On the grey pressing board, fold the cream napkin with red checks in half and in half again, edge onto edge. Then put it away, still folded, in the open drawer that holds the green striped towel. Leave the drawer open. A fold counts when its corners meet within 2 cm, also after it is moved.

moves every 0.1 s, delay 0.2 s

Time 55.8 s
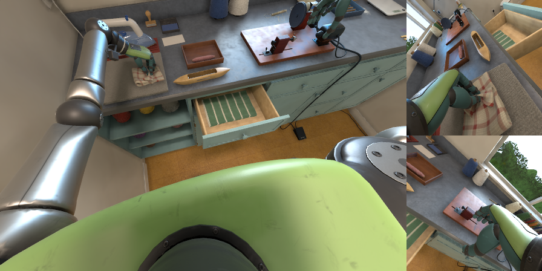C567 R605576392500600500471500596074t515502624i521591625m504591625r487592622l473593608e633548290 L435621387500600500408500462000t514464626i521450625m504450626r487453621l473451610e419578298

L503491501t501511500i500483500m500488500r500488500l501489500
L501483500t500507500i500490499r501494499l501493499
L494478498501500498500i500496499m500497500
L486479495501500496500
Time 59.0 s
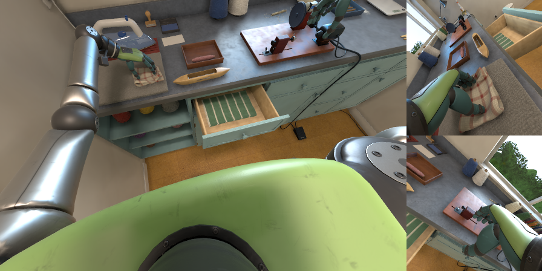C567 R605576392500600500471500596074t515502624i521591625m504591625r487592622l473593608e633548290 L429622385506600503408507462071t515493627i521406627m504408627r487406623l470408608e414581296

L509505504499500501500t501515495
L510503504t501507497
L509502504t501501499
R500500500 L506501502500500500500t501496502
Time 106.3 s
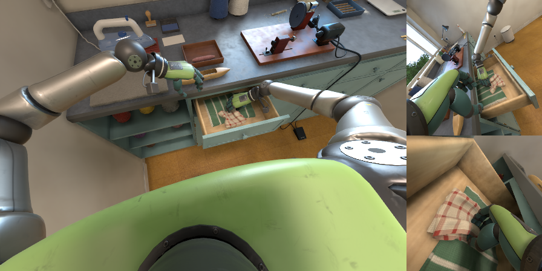C567 R545674367489598517402493481033t515526624i521574626m504572625r487568622l473570609e612585307 L488602341519598507408520465044t515483624i521424625m504423626r487424621l473421609e387566284

R511482503
R522488506500500499500t500494501i500502500m500504500r500508500l500509500
R528494507t500492501i500505500m500507500r500511500l500510500
R529499507r500508500l500509500
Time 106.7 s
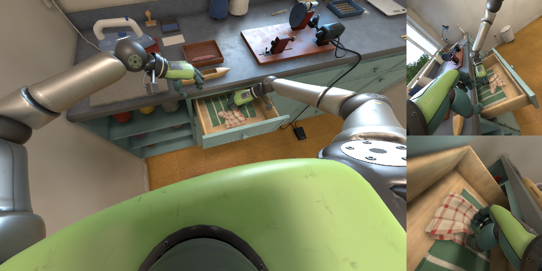C567 R549667368490598517402493481033t515524624i521573626m504571625r487567622l473569609e616580305 L488602341519598507408520465044t515483624i521424625m504423626r487424621l473421609e387566284

R525500506500500499500t500496500r500505500l500504500
R520500505l500502500e502495500
R511500503
R504500501
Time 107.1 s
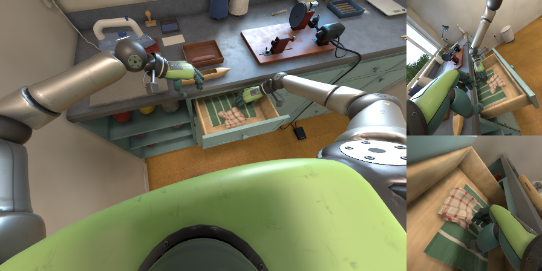C567 R560666371491598517402494481047t515517625i521578626m504578625r487577622l472580609e617579304 L488602341519598507408520465044t515483624i521424625m504423626r487424621l473421609e387566284

hold
hold
R496504500500500501500t500505500i500495500m500496500r500495500l500496500
R493508501500500502500t500511500i500490500m500490500r500489500l500490500
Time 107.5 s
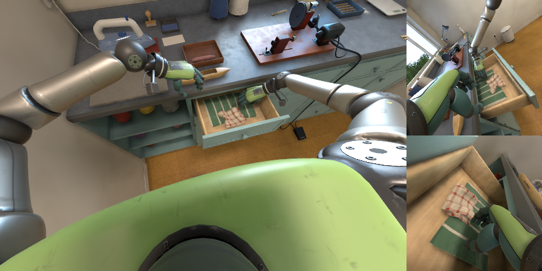C567 R562666371491598516402494481047t515516625i521578626m504578625r487578622l472580609e617578304 L488602341519598507408520465044t515483624i521424625m504423626r487424621l473421609e387566284

R492510501500500502500t500513500i500488500m500488500r500487500l500488500
R493510500t500503500i500498500m500499500r500494499l500494500
R494511500500500501500t500507498i500496499m500498499r500496499l500495500
R497512500t500502500i500497500m500496500
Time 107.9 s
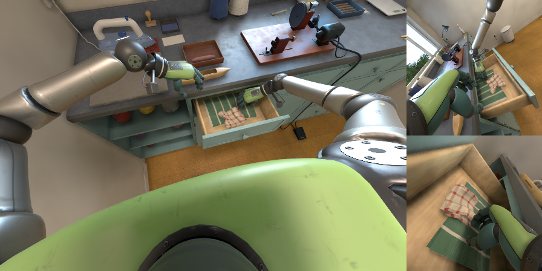C567 R559670372489598516402492481026t515527625i521568626m504568625r487566622l472569609e615582305 L488602341519598507408520465044t515483624i521424625m504423626r487424621l473421609e387566284

R499511500t500505499i500495500m500496500
R499509500t501508498i500495499m500497499
R500505500t500499500i500499500m499500500
R500503499t500502500i500498500m500499500r500495500l500495500
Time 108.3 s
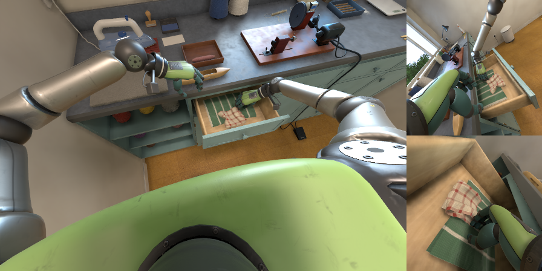C567 R558674372488598516402491481020t515530624i521565625m504566625r487565621l472567609e613584306 L488602341519598507408520465044t515483624i521424625m504423626r487424621l473421609e387566284

Rt500496502i500501501r500500501l501500500
Rt500499500i500499500r500496500l500497500
R501503499499500500500t500492501i500505500m500502500r500506500l500506500
R501503499499500502500t500484501i500512500m500508500r500510500l500510500
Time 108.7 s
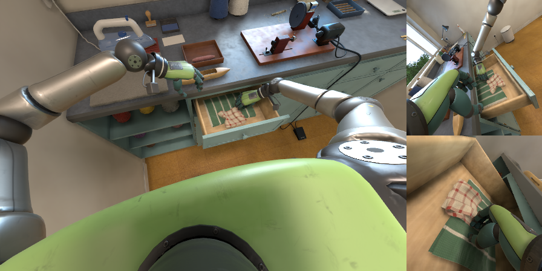C567 R558674372488598517402491481016t515533624i521563625m504565625r487563622l473565609e612585306 L488602341519598507408520465044t515483624i521424625m504423626r487424621l473421609e387566284

R500502499499500504500t500480501i500517500m500510500l500513500
Rt501479501i500512500r500509500
R500503500500500499500t501482500i500503500
R499504499t502485500i500498500
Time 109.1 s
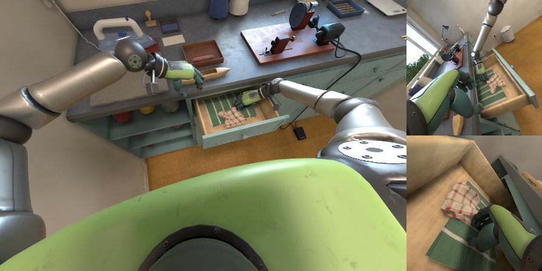C567 R558674372484597516403487481036t514523624i521576625m504573625r487572622l472575610e612586306 L488602341519598507408520465044t515483624i521424625m504423626r487424621l473421609e387566284

R499504499500500498500i500497500
Rt503492501
R500503499500500499500t504495501
R500503499
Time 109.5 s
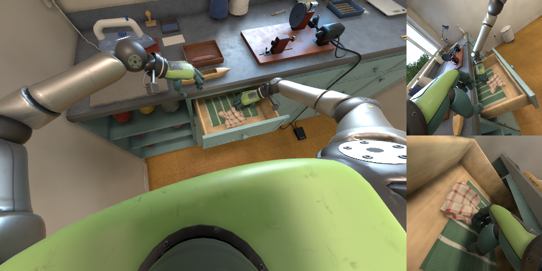C567 R557674372487598516402490481048t513512623i521576625m504575625r487576622l472578609e612585306 L488602341519598507408520465044t515483624i521424625m504423626r487424621l473421609e387566284

R500503499t504498501
R500503499499500500500t504500501
Rt504501501
Rt504502501
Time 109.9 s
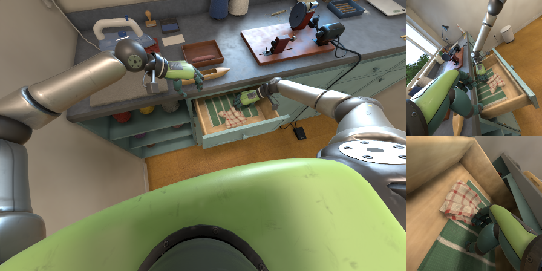C567 R557674372488598517402491481049t514512624i521575625m504575625r487576622l472578609e612585306 L488602341519598507408520465044t515483624i521424625m504423626r487424621l473421609e387566284

Rt504504501
Rt504504501
R501502498499500506500t504505501
R502499499498500510500t504506500
R504494499498500508500t504506500
R506487499t503505499
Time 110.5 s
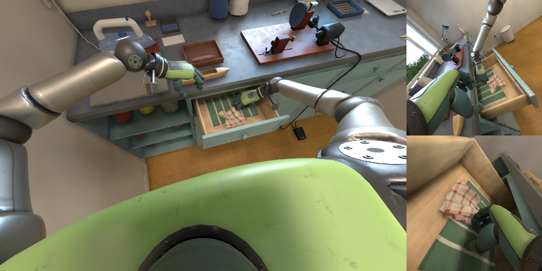C567 R557674372486598516402489481047t515514625i521575625m504575625r487576622l472578609e612585306 L488602341519598507408520465044t515483624i521424625m504423626r487424621l473421609e387566284

R511482499500500498500t499502499
R515480498501500493500t497500499e515478497
R514483498501500493500t497498500e513479498
R511487499501500495500
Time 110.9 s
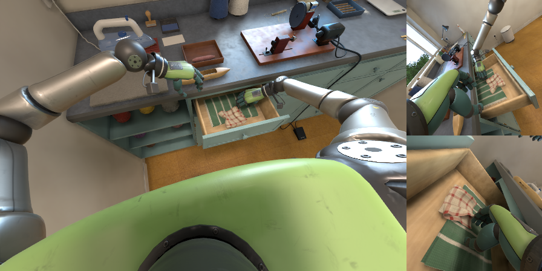C567 R560669371481597515403484481040t518520625i521575625m504575625r487576622l472578609e615584304 L488602341519598507408520465044t515483624i521424625m504423626r487424621l473421609e387566284

R506494499
R502498500500500499500
hold
hold
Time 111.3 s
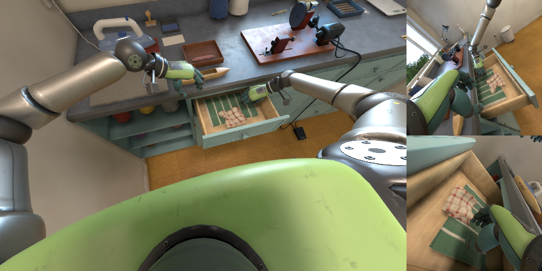C567 R565663371489598517402492481042t515518625i521575625m504575625r487576622l472578609e619577303 L488602341519598507408520465044t515483624i521424625m504423626r487424621l473421609e387566284

R501490495t500497500i500503500m500503500r500503500l500503500
R502479491t500492500i500508500m500509500r500508500l500508500
R505467489t500487500i500513500m500514500r500513500l500513499
R505459489t500489500i500511500
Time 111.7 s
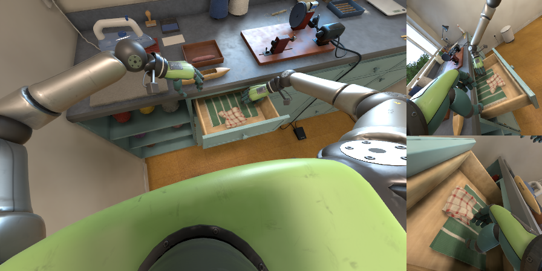C567 R565662370489598516402492481043t515518625i521576625m504576625r487577622l472578609e620576302 L488602341519598507408520465044t515483624i521424625m504423626r487424621l473421609e387566284

R506454491
R508450495
R509449499
R510448500
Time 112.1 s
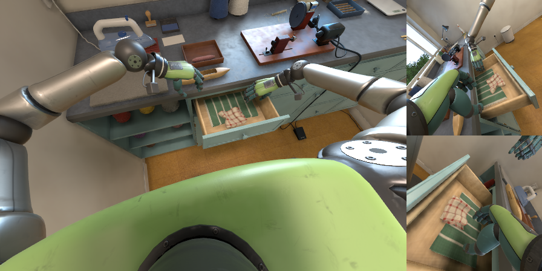C567 R567645366489598517402493481069t515505625i521589625m504589625r487589622l472591608e628565296 L488602341519598507408520465044t515483624i521424625m504423626r487424621l473421609e387566284

R513450502
R516452504
R519454505
R519457505
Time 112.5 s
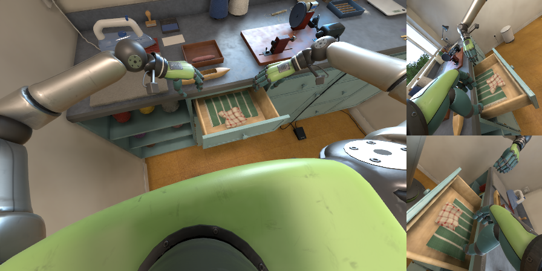C567 R572622366489598517402492481070t515504625i521589625m504589625r487589622l472591608e632556291 L488602341519598507408520465044t515483624i521424625m504423626r487424621l473421609e387566284

R516464504
R511473503
R506486502
R502496501
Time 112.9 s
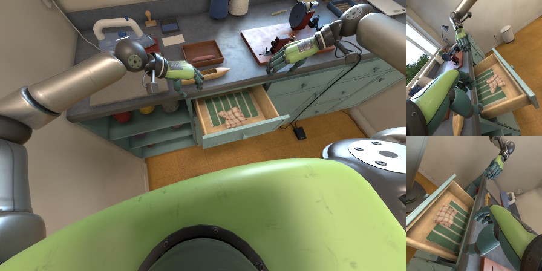C567 R580604367489598517402492481070t515504625i521589625m504589625r487589622l472591608e633551289 L488602341519598507408520465044t515483624i521424625m504423626r487424621l473421609e387566284

hold
hold
hold
hold
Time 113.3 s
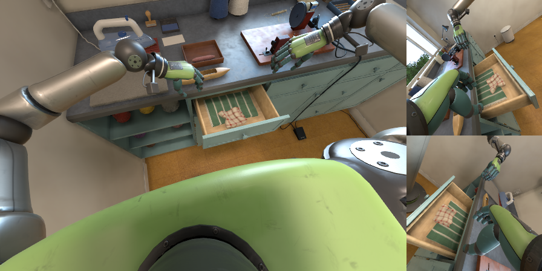C567 R581600368489598516402492481070t515504625i521589625m504589625r487589622l472591608e633551289 L488602341519598507408520465044t515483624i521424625m504423626r487424621l473421609e387566284

hold
hold
hold
hold
